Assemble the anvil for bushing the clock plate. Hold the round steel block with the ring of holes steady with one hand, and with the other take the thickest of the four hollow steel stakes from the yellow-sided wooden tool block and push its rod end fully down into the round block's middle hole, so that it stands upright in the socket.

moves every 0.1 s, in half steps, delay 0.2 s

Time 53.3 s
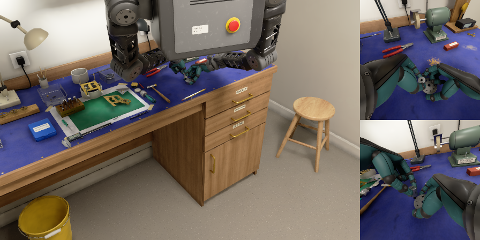C535 R503711644439570463448500586032t515515624i515579625m506544575r490540566e581643567 L501700643549587508553478418005t516467624i517438625m506455562r490457555e442638541

hold
hold
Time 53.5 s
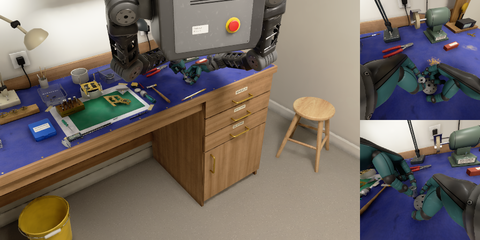C535 R503711644439570463448500586039t515509624i515584625m506544575r490540566e581643567 L501700643549587508553478418005t516467624i517438625m506455562r490457555e442638541

hold
R504500502t500501500 L506500501
R509500506 L512500504
R513500508 L519500507
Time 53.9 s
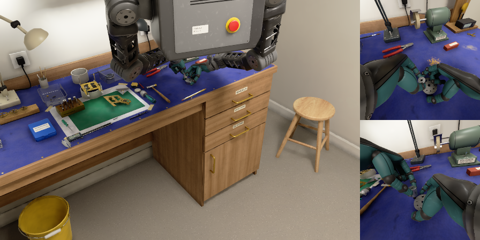C535 R503711644439570463448500586039t515509624i515584625m506544575r490540566e581643567 L501700643549587508553478418005t516467624i517438625m506455562r490457555e443638541

R513500508 L519500507
R512500507 L518500505
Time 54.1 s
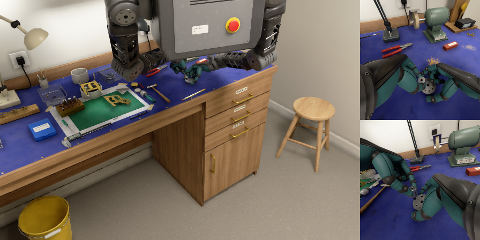C535 R505711645439570463448500586039t515510624i515584625m506544575r490540566e581643567 L503700644549587508553478418005t516467624i517438625m506455562r490457555e444638542

R511500505 L516500506
R508500504 L511500505
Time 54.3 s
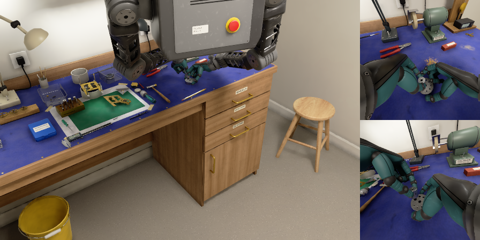C535 R506711645439570463448500586039t515510624i515584625m506544575r490540566e581643568 L504700644549587508553478418005t516467624i517438625m506455562r490457555e446638543

hold
hold
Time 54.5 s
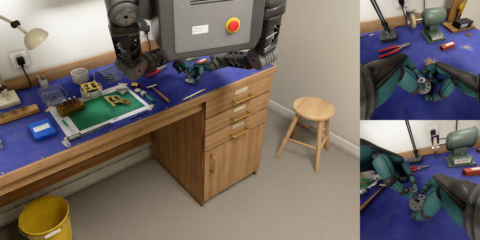C535 R507711646439570463448500586039t515510624i515584625m506544575r490540566e582643568 L506700645549587508553478418005t516467624i517438625m506455562r490457555e447637544

Rt500505500i500495500
hold
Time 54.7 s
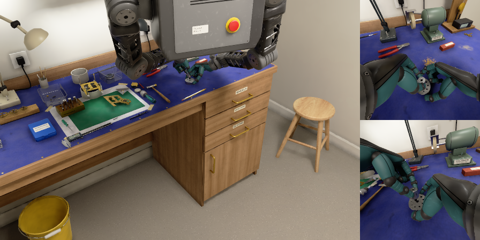C535 R507711646439570463448500586039t515510624i515584625m506544575r490540566e581643568 L506700645549587508553478418005t516467624i517438625m506455562r490457555e447637544

Rt500505500i500495500
Rt500501500i500498500
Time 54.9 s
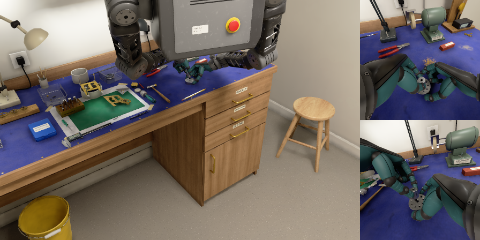C535 R507711646439570463448500586034t515513624i515580625m506544575r490540566e581643568 L506700645549587508553478418005t516467624i517438625m506455562r490457555e447637544

Rt501511499i501488499m500500498r500500499
Rt502523497i503478496m500500497r500500497
Rt502530494i503471493m500500497
Rt502528494i503474493m500500497r500500497
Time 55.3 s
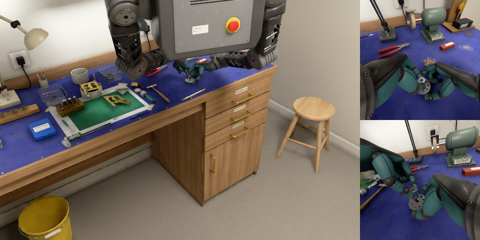C535 R507711646439570463448500586031t515514624i515578625m506544573r490540565e581643568 L506700645549587508553478418005t516467624i517438625m506455562r490457555e447637544

Rt502526494i503474494m500500497r500500497
Rt502521496i503479496m500500497
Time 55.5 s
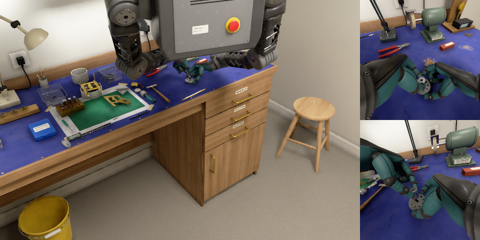C535 R507711646439570463448500586030t515516624i515577625m506544571r490540563e581643568 L506700645549587508553478418005t516467624i517438625m506455562r490457555e447637543

Rt501517497i502482497m500500497r500500497
Rt501514498i501485498m500500497
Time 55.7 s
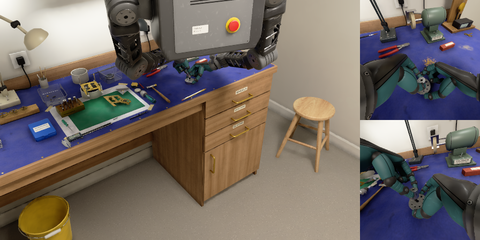C535 R507711646439570463448500586030t515516624i515577625m506544569r490540561e581643568 L506701645549587508553478418005t516467624i517438625m506455562r490457555e447637543

Rt500511499i500489499m500500497r500501497
Rt500510499i500490499m500500497 L501504502
Rt501509499m500500497r500501498 L501506502
